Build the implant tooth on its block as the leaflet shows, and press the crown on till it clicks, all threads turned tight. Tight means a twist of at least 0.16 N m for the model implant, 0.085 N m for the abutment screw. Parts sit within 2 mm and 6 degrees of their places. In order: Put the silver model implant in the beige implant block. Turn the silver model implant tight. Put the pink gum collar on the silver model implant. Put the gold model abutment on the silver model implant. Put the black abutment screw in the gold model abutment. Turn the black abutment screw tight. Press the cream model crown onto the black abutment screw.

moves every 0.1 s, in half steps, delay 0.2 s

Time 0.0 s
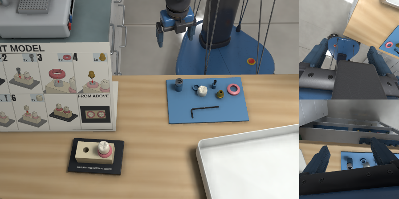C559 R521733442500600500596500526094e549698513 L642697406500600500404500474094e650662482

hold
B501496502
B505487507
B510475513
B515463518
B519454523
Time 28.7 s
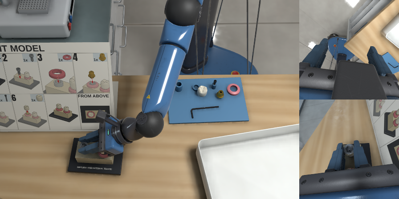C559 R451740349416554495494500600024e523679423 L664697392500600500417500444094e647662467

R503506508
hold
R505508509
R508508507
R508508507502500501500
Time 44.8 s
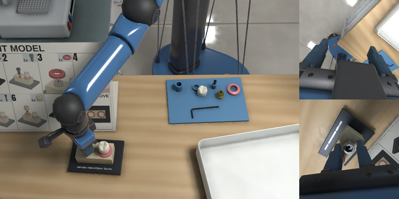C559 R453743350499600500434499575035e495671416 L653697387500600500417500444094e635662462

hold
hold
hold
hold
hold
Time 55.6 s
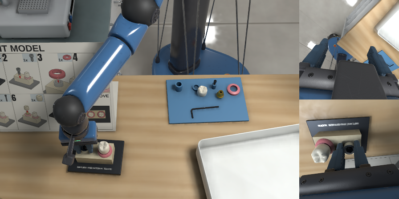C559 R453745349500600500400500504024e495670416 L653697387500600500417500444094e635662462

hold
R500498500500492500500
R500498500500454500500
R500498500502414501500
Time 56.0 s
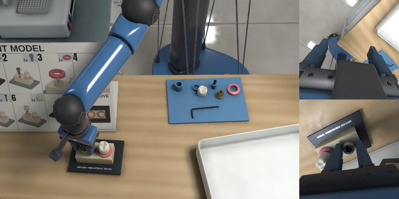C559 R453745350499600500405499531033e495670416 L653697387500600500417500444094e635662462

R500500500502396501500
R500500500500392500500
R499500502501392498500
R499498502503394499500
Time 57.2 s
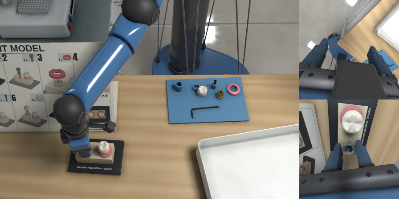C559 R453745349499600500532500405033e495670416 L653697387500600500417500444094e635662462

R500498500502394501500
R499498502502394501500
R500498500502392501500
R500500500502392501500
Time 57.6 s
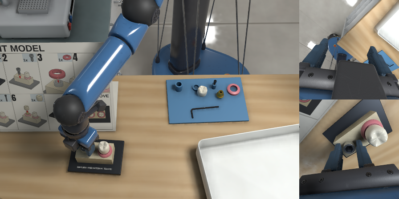C559 R453745350499600500591501459033e495670416 L653697388500600500417500444094e635662462

R500500500500394500500
R501500503501394498500
R501498503502394501500
R500498500502392501500
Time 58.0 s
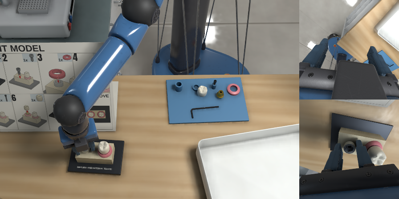C559 R453745350499600500587501549033e495670416 L653697387500600500417500444094e635662462

R500500500502392501500
R500498500500392500500
R500500500500394500500
R500500500500394500500
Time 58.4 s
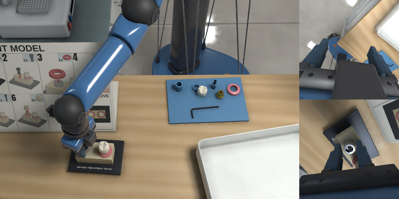C559 R453744350499600500533500595033e495670416 L653697388500600500417500444094e635662462

R499498502502392501500
R499498502502400501500
R500500500500440500500
R500500500500480500500
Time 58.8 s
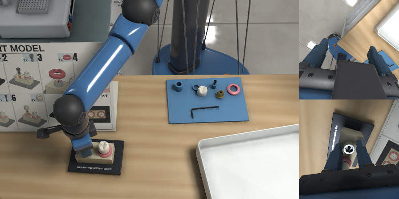C559 R453744350499600500452499588033e495670416 L653697388500600500417500444094e635662462

hold
hold
hold
hold
hold
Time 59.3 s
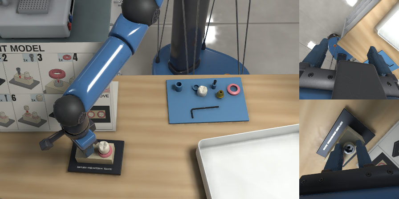C559 R453744350499600500431499572033e495670416 L653697387500600500417500444094e635662462

R499498502
hold
hold
hold
R500500500500500500486
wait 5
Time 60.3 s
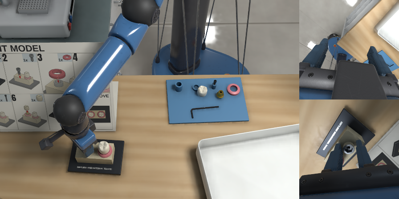C559 R453744350499600500431499572029e495670416 L653697387500600500417500444094e635662462

hold
R499498502500500500492
R499498502500524500500
R499498502500568500500
R499498502498598499504
R499498502498606499500
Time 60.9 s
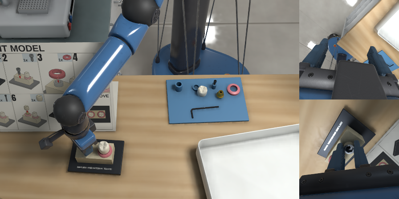C559 R453744350499600500436499577024e495670416 L653697387500600500417500444094e636662462

R499498502498606499500
R499498502498608499500
R499500502498608499500
R499500502499606502500
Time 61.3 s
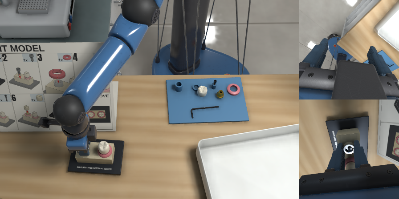C559 R453745350499600500520500598024e495670416 L653697387500600500417500444094e635662462

R499500502499606502500
R499500502498608499500
R497500501498608499500
R497500501500608500500
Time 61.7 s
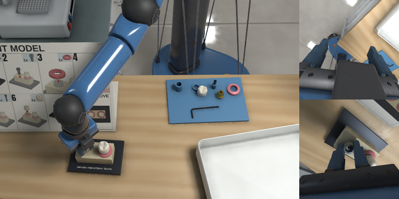C559 R453745350499600500580501561024e495670416 L653697387500600500417500444094e635662462

R497500501500606500500
R497500501499606502500
R497500501499608502500
R497500501498608499500
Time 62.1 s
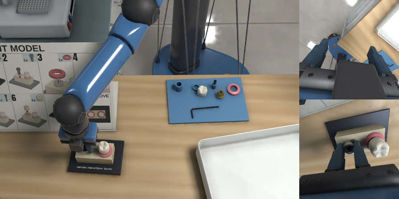C559 R453745350499600500598501482024e495670416 L653697388500600500417500444094e636662462

R497500501498608499500
R497500501499606502500
R497500501499608502500
R497500501498608499500
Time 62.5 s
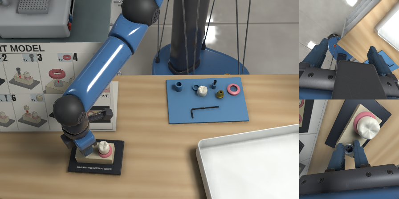C559 R453745350499600500544500410024e495670416 L653697387500600500417500444094e636662462

R497500501498608499500
R497500501499608502500
R497500503499608502500
R497500503499606502500
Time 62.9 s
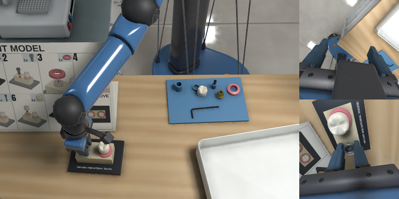C559 R453745350500600500474500404024e495670416 L653697387500600500417500444094e635662462

R497500503499606502500
R497500503497606501500
R497500503497608501500
R497500503500608500500
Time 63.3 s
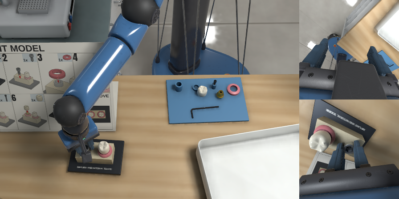C559 R453745350499600500411500454024e495670416 L653697387500600500417500444094e635662462

R497500503500582500510
R499498504500538500509
hold
hold
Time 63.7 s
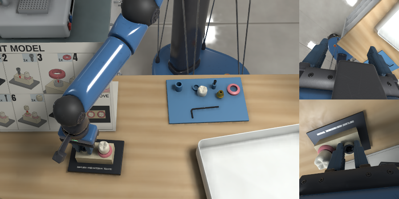C559 R453745350500600500404500527024e495670416 L653697387500600500417500444094e636662462

hold
R500500500
R501500498502476501500
R501500498502432501500
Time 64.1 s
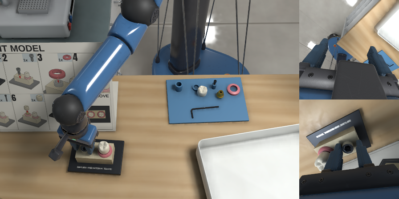C559 R452745350500600500405500531033e495670417 L653697388500600500417500444094e635662462

R500500500500402500500
R499500502500394500500
R499498502500394500500
R502498501500392500500
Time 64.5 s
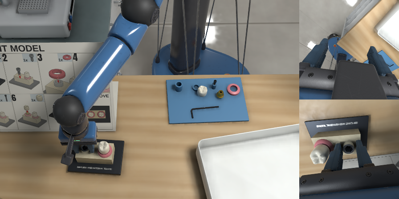C559 R453745350499600500403499476033e495670416 L653697387500600500417500444094e635662462

R502500501500392500500
R500500500502392501500
R498498499502394501500
R500498500500394500500
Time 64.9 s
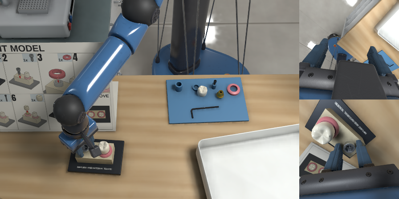C559 R453745350499600500443499418033e495671417 L653697388500600500417500444094e635662462

R500500500500392500500
R500500500502394501500
R500498500502394501500
R501498503503392499500
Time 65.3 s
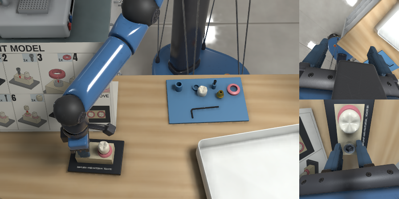C559 R453745350499600500522500402033e495671417 L653697387500600500417500444094e635662462

R499500502503392499500
R500500500500392500500
R500500500500394500500
R500500500500394500500
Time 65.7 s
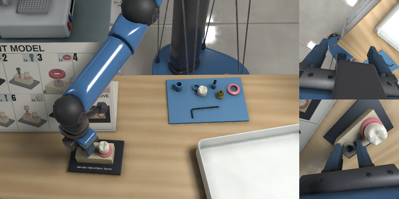C559 R453745350499600500587501450033e495670416 L653697388500600500417500444094e635662462

R500498500500392500500
R501498503502392501500
R500500500502394501500
R500500500500392500500
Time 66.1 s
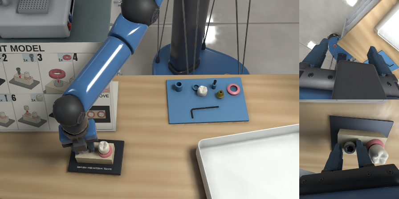C559 R453745350499600500595501530033e495670416 L653697388500600500417500444094e635662462

R500498500500392500500
R500500500502394501500
R500498500502394501500
R500498500500392500500
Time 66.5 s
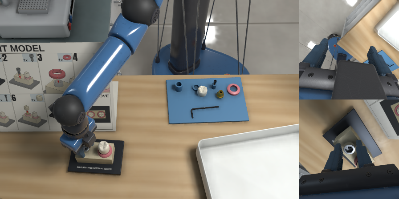C559 R453745350499600500542500591033e495670416 L653697387500600500417500444094e635662462

R499500502500392500500
R499500502500394500500
R500500500500418500500
R500500500500462500500
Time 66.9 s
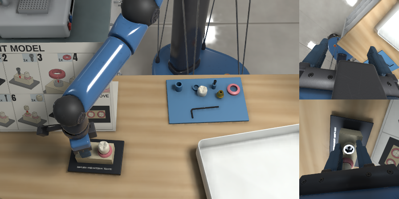C559 R453745350499600500452500588033e495670416 L653697387500600500417500444094e635662462

hold
hold
R502498501500500500486
hold
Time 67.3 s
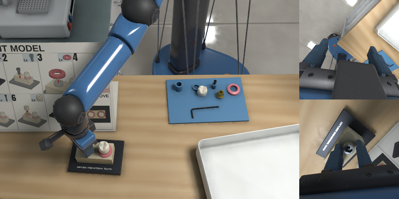C559 R453745350499600500430500572033e495670416 L653697387500600500417500444094e635662462

hold
hold
R497500501500508500500
R497500501500546500493
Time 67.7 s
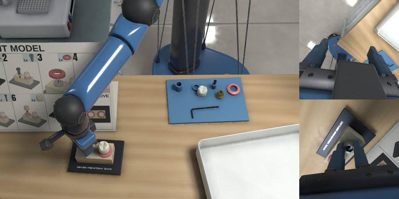C559 R453745350499600500430500572024e495670416 L653697387500600500417500444094e636662462

R497500501500586500500
R499500502500604500504
R499500502500608500500
R499500502500608500500
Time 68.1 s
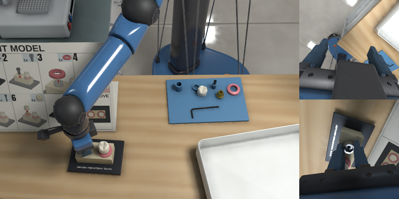C559 R453745350499600500468500595024e495670416 L653697388500600500417500444094e636662462

R499500502497608501500
R497500501497606501500
R497500501500608500500
R497500501500608500500
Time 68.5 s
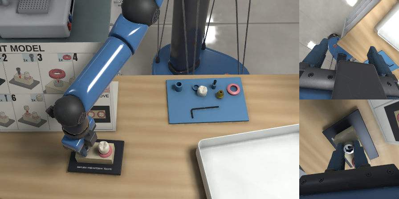C559 R453745350499600500557501582024e495670416 L653697387500600500417500444094e635662462

R499500502498608499500
R499500502498606499500
R497500501500606500500
R497500501500608500500
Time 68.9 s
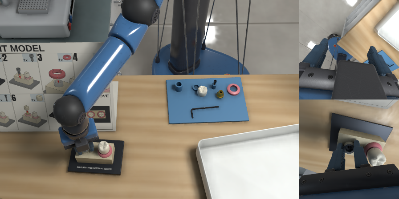C559 R453745350500600500597501523024e495670416 L653697387500600500417500444094e636662462

R497500501499608502500
R499500502499608502500
R499500502500606500500
R499500502500606500500
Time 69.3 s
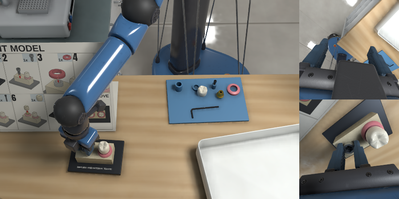C559 R453745350499600500583501444024e495670416 L653697387500600500417500444094e636662462

R497500501497608501500
R497500501497608501500
R497500501500608500500
R499500502498608499500
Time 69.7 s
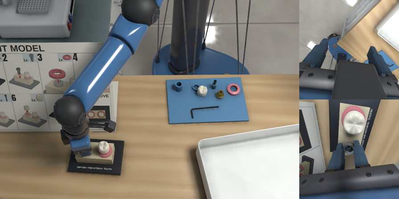C559 R453746350499600500515500401024e495670416 L653697387500600500417500444094e635662462

R499500502497608501500
R499500502500606500500
R497500501500606500500
R497500501499608502500
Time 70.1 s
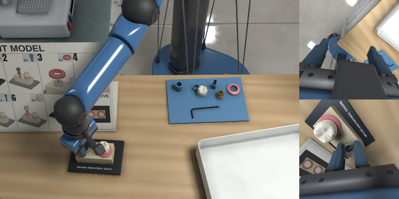C559 R453746350499600500430500429024e495670416 L653697387500600500417500444094e635662462

R497500501497608501500
R499500502497606501500
R499500502500600500510
R497500501500562500509
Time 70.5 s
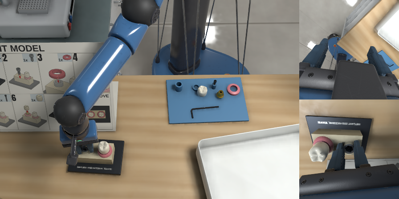C559 R453746350499600500400499504024e495670416 L653697387500600500417500444094e636662462

R497500501499520502500
hold
R502498501500492500500
R502498501500456500500
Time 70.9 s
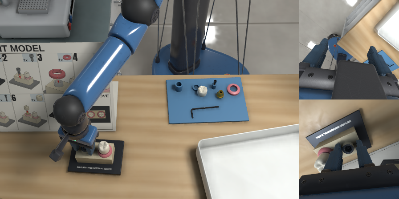C559 R453746350499600500405499531034e495670416 L653697388500600500417500444094e635662462

R501500498502418501500
R500500500502402501500
R500498500500400500500
R499500502501398498500
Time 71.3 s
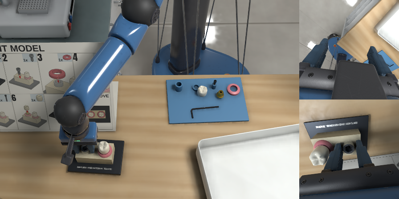C559 R453746350499600500402499479033e495670416 L653697387500600500417500444094e635662462

R500498500503398499500
R500498500500400500500
R502500501500400500500
R499500502502398501500
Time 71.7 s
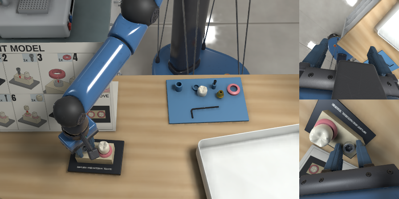C559 R453746350499600500437500422033e495670416 L653697388500600500417500444094e635662462

R500498500502398501500
R500498500500398500500
R500500500500400500500
R499500502502400501500
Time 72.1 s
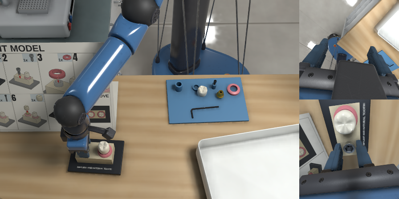C559 R453746350499600500511500401033e495670416 L653697387500600500417500444094e635662462

R500500500502398501500
R500498500501398498500
R500498500501400498500
R500500500502400501500
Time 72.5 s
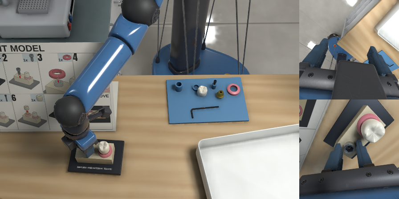C559 R453746350499600500584500445033e495670416 L653697388500600500417500444094e635662462

R502500501502398501500
R502498501500398500500
R499500502500400500500
R499500502500400500500
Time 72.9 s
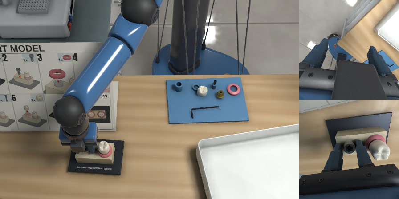C559 R453746350499600500599501510033e495670416 L653697387500600500417500444094e635662462

R500498500500406500500
R500498500502442501500
R500500500500480500500
hold
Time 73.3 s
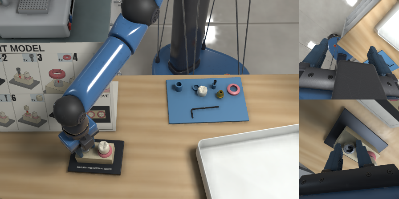C559 R453746350499600500567500574033e495670416 L653697388500600500417500444094e635662462

hold
R500498500500502500487
hold
hold
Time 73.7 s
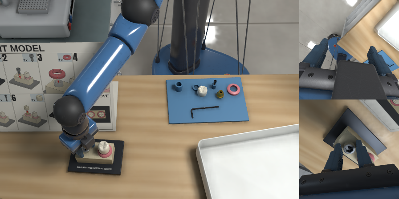C559 R453746350499600500566501575033e495670416 L653697387500600500417500444094e635662462

hold
R500500500500500500492
hold
R500500500500506500500
R500500500499540502500
R500500500499578502504
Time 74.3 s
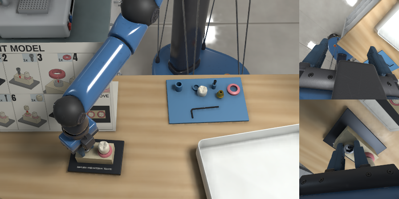C559 R453746350500600500566500575024e495670416 L653697388500600500417500444094e635662462

R500500500500592500500
R500500500498594499500
R500500500497596501500
R500500500499596502500
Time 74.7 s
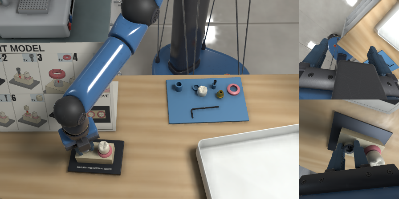C559 R453746350499600500597501526024e495670416 L653697388500600500417500444094e635662462

R500500500500594500500
R498500499500594500500
R498500499500596500500
R498500499497596501500
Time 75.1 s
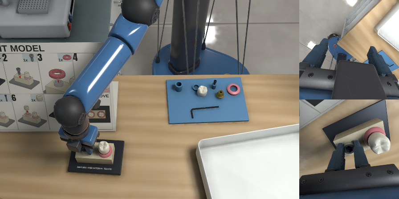C559 R453746350499600500589501455024e495670416 L653697388500600500417500444094e635662462

R498500499497596501500
R498500499500588500500
R499500502500554500500
R501500503500518500500
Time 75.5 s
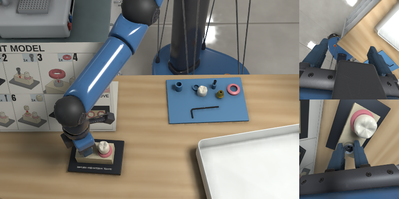C559 R453746350499600500544500410025e495670416 L653697388500600500417500444094e636662462

R501500503500504500500
hold
R501500503500502500510
R501500503500502500507
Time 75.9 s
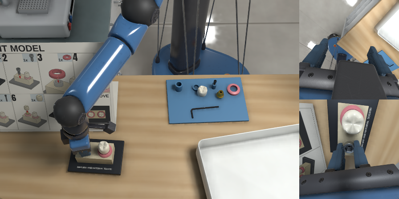C559 R453746350499600500521500402024e495670416 L653697387500600500417500444094e635662462

hold
hold
R500500500
hold
hold
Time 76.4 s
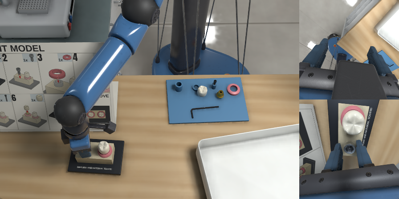C559 R453746350499600500521500402031e495670416 L653697388500600500417500444094e635662462

hold
R500498500500500500469
hold
hold
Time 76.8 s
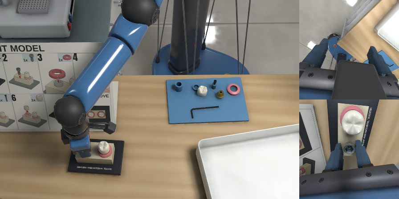C559 R453746350499600500520500402025e495670416 L653697387500600500417500444094e636662462

hold
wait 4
R499498502500506500500
R499498502500518500500
R500498500500528500500
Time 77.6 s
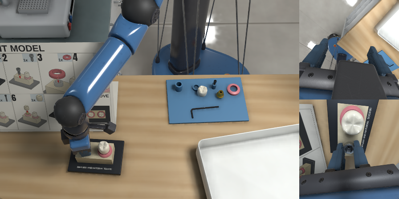C559 R453746350499600500519500402024e495670416 L653697387500600500417500444094e635662462

R500498500500528500500
R499498502500488500500
hold
hold
